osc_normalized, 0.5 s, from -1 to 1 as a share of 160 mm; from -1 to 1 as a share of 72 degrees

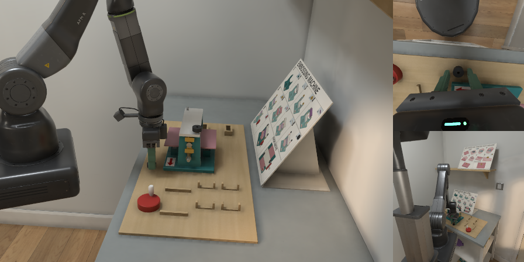R 382 -31 33, 0 0 -100, 24 97 0, 42. Base. Camera 153 -971 600, 33 84 -44, 94 -35 3

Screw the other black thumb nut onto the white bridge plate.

[-0.002, 0.002, -0.044, 0.000, 0.000, 0.000, 0.23, 0.000, 0.000, 0.000]
